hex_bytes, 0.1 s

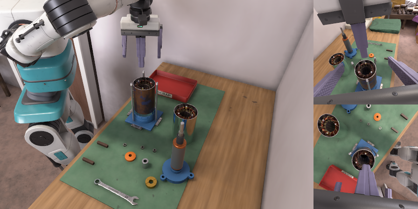R -48 444 754, 0 100 0, -100 0 0, 0. L -49 435 808, 0 57 -82, -100 0 0, 125. Base. Camera 737, 2 65 76, 100 -2 0

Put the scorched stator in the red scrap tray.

7FE7FF7FC800800800FFF800800800800800800060800800865
